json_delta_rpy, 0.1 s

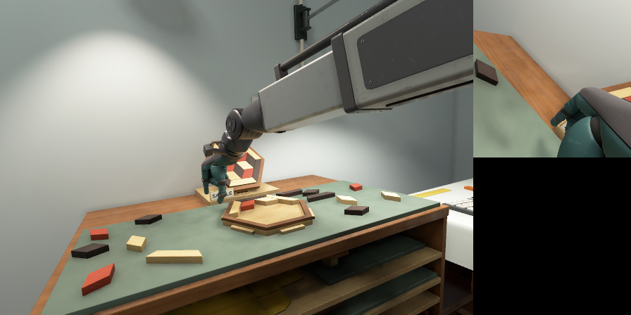R 796 17 899, 14 1 -99, 99 3 14, 32, tips 15 13 122, 15 82 123, 6 36 86, -8 31 78, -18 32 70. Base. Camera 223 323 1077, 82 -56 -13, -57 -82 -6

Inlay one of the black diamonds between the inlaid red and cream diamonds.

{"arm": {"position": {"x": 9.3, "y": 20.8, "z": -0.1}, "rotation": {"roll": 0.0, "pitch": 0.7, "yaw": 2.3}}}
